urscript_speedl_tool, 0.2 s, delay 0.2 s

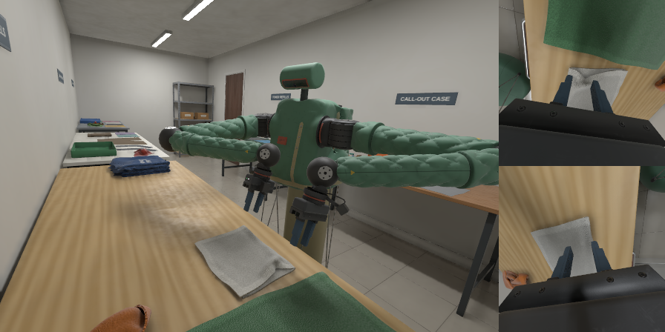R 28 358 806, -24 96 -16, 80 29 53, 35. L 165 360 598, -24 96 -16, -80 -29 -52, 36. Base. Camera 1264, 1 24 97, 100 -6 0

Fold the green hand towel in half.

speedl(in_tool([-0.150, -0.113, -0.059, -0.37, -0.01, 0.04]), a=5) # right
rq_move(145) # right
speedl(in_tool([0.147, 0.113, -0.061, 0.32, -0.01, -0.04]), a=5) # left
rq_move(145) # left
set_base([0.000, 0.000, 0.00])
